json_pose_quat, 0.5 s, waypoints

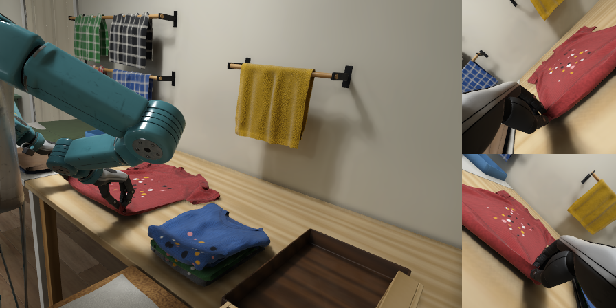R 351 -156 45, 20 0 -98, 98 0 20, 0, tips 16 43 123, 20 57 125, 4 56 124. L 351 151 44, 19 0 -98, -98 1 -19, 0, tips 17 -42 123, 22 -56 125, 4 -56 125. Base. Camera -112 -892 462, 76 58 -28, 62 -78 8
{"right": {"position": [0.351, -0.156, 0.045], "rotation": [0.070, 0.704, 0.703, 0.070], "gripper": 0.000, "thumb": [0.016, 0.043, 0.123], "index": [0.020, 0.057, 0.125], "middle": [0.004, 0.056, 0.124]}, "left": {"position": [0.351, 0.151, 0.044], "rotation": [0.070, -0.702, 0.706, -0.068], "gripper": 0.000, "thumb": [0.017, -0.042, 0.123], "index": [0.022, -0.056, 0.125], "middle": [0.004, -0.056, 0.125]}, "base": [0.000, 0.000, 0.000]}

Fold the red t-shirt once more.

{"right": {"position": [0.328, -0.156, 0.026], "rotation": [0.062, 0.705, 0.704, 0.064], "thumb": [0.017, 0.054, 0.118], "index": [0.020, 0.048, 0.121], "middle": [0.005, 0.053, 0.123]}, "left": {"position": [0.327, 0.151, 0.024], "rotation": [0.062, -0.703, 0.706, -0.064], "thumb": [0.017, -0.055, 0.118], "index": [0.021, -0.045, 0.121], "middle": [0.005, -0.050, 0.122]}}
